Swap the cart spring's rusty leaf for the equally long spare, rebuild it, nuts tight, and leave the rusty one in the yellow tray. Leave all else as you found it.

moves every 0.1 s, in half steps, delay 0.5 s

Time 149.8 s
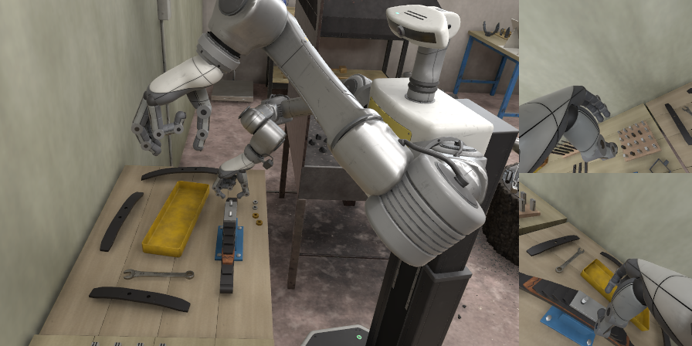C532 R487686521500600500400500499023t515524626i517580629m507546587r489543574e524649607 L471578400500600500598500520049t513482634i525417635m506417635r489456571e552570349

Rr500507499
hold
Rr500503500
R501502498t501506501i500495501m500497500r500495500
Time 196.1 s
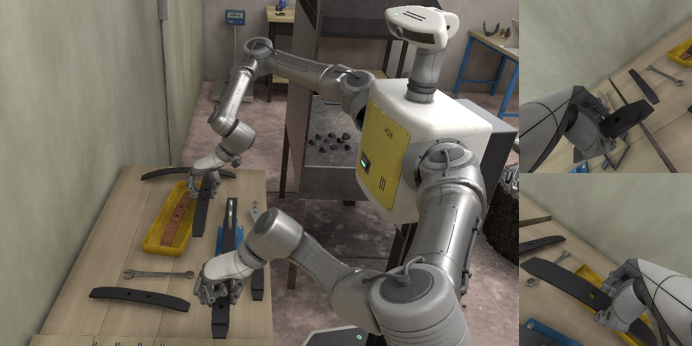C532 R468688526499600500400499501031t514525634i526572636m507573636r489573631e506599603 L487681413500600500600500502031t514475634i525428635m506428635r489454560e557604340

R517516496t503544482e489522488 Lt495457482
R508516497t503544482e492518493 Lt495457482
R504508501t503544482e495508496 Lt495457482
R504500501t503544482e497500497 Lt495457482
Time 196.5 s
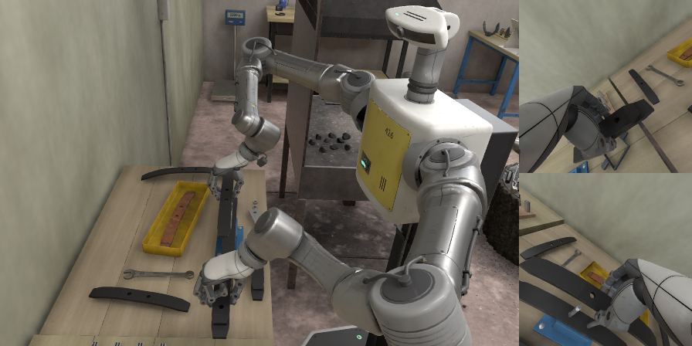C532 R484685521500600500400500499031t514525634i526572636m507573636r489573631e504599602 L487680413500600500600500502031t514475634i525428635m506428635r489454560e557604340

Rt503544482e498500499 Lt495457482
Rt503544482 Lt495457482
Rt503544482 Lt495457482
Rt503544482 Lt495457482
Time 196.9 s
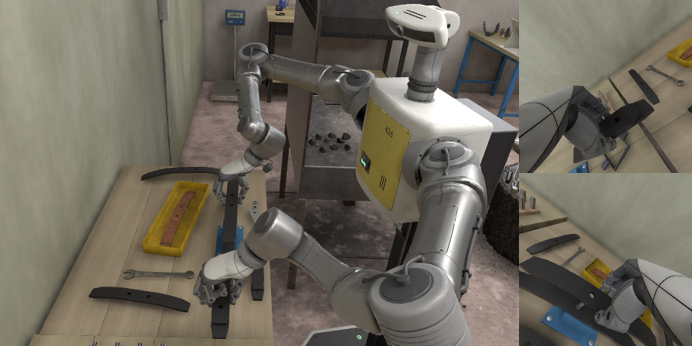C532 R487689520500600500400500499031t514525634i526572636m507573636r489573631e502603600 L487680413500600500600500502031t514475634i525428635m506428635r489454560e557603340

Rt503544482 Lt495457482
Rt503544482 Lt495457482
Rt503544482 Lt495457482
Rt503544482 Lt495457482
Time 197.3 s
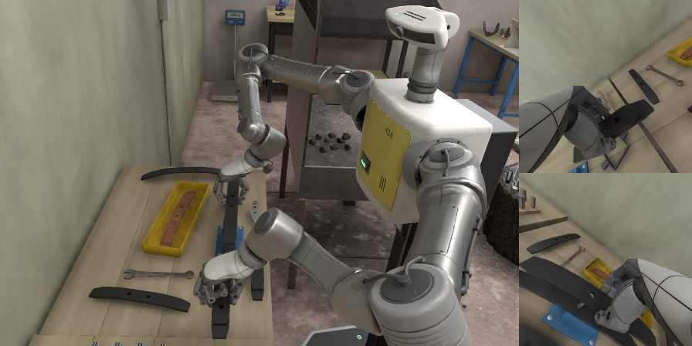C532 R487690520500600500400500499031t514525634i526572636m507573636r489573631e502604600 L487680413500600500600500502031t514475634i525428635m506428635r489454560e557604340

R502494501t503544482 Lt495457482i498522492
R500496500t503544482 Lt495457482
Rt503544482 Lt495457482
Rt503544482 Lt495457482i496521493
Rt503544482 Lt495457482
Rt503544482 Lt495457482
Rt503544482 Lt495457482i497522492
Rt503544482 Lt494458482
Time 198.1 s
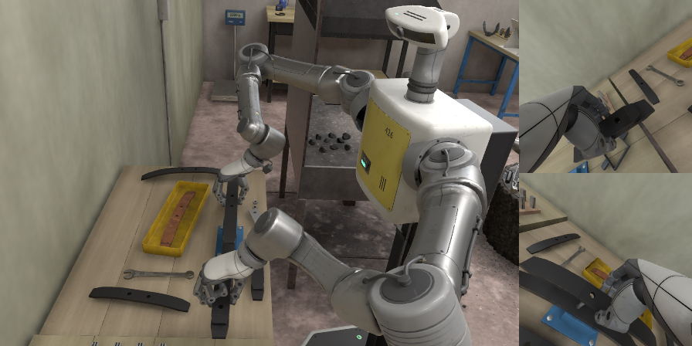C532 R487690520500600500400500499031t514525634i526572636m507573636r489573631e502604600 L487680413500600500600500502031t514475634i527428635m507428635r489454560e557603340

R500498503t503544482 Lt494457482
R497506503t503544482 Lt494457482
R499510504t503544482 Lt494457482
R500510503t503544482 Lt494457482
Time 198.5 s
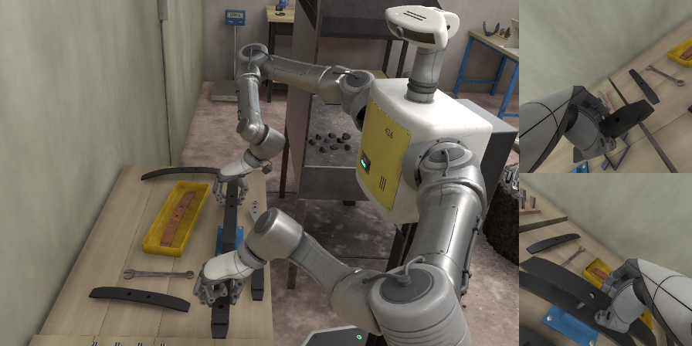C532 R487690520500600500400500499031t514525634i526572636m507573636r489573631e502604600 L487680413500600500600500502031t514475634i526428636m506428635r489454560e557603340

R502504501t503544482 Lt494457482
Rt503544482 Lt494457482
Rt503544482 Lt494457482
Rt503544482 Lt494457482
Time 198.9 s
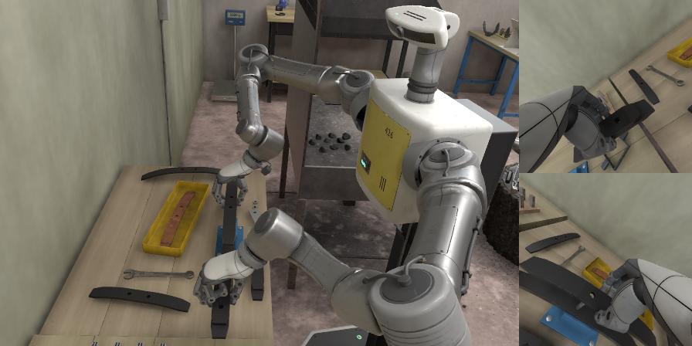C532 R486691520500600500400500499031t514525634i526572636m507573636r489573631e503604600 L487680413500600500600500502031t514475634i526428635m506428635r489454560e557603340

Rt503544482 Lt494457482
R504498501t503544482 Lt494457482
R504506501t503544482 Lt494457482
R503510500t503544482r500492497 Lt494457482
R503510500t503544482 Lt494457482
R502508501t503544482 Lt494457482
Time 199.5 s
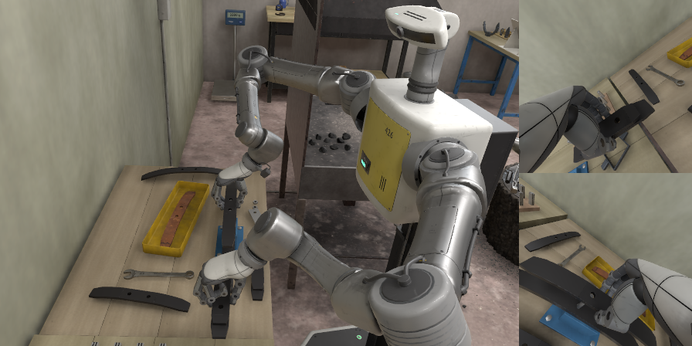C532 R486693520500600500400500499031t514525634i526572636m507573636r489573631e503606600 L487680413500600500600500502031t514475634i526428635m507428635r489454560e557603340

Rt503544482r500493498 Lt494457482
Rt503544482 Lt494457482
Rt503544482 Lt494457482
Rt503544482 Lt494457482
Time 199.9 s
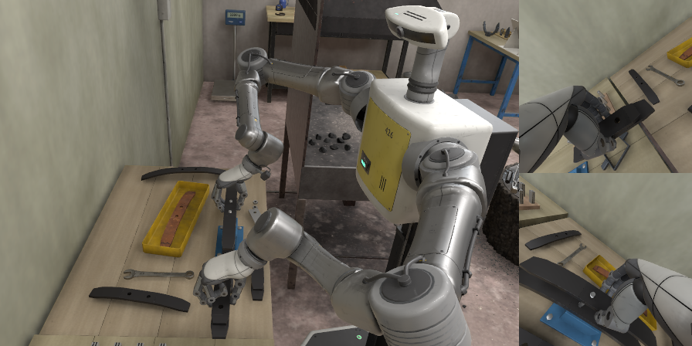C532 R486696520500600500400500499031t514525634i526572636m507573636r489573631e502607599 L487680413500600500600500502031t514475634i526428635m507428635r489454560e557604340

R504498501t503544482 Lt494457482
R504508501t503544482 Lt494457482
R503520500t503544482 Lt494457482
R503528500t503544482 Lt494457482
R504530501t503544482 Lt494457482
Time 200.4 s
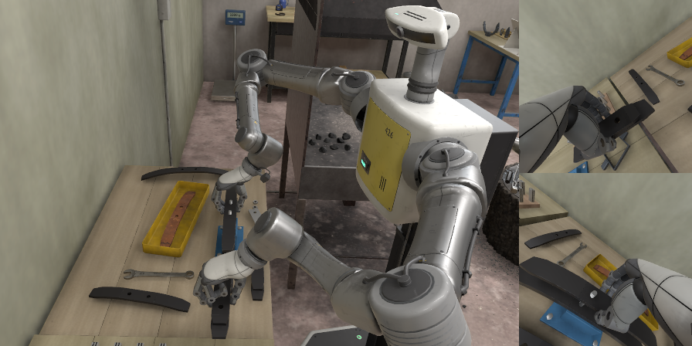C532 R486697521500600500400500499031t514525634i526572636m507573636r489573631e502609599 L487680413500600500600500502031t514475634i526428635m506428635r489454560e557603340

R502528501t503544482 Lt494457482
R503524500t503544482 Lt494457482
R504516501t503544482 Lt494457482
R503506500t503544482 Lt494457482
